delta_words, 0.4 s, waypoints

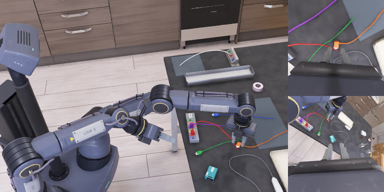R 22 970 776, 77 64 7, 49 -52 -70, 22. L 310 1165 903, 0 100 1, 86 0 -51, 29. Camera 1204, -5 69 72, 100 7 0

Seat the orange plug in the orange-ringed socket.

R right 1 tipaway 0 L right 9 down 4 away 15 tipaway 0
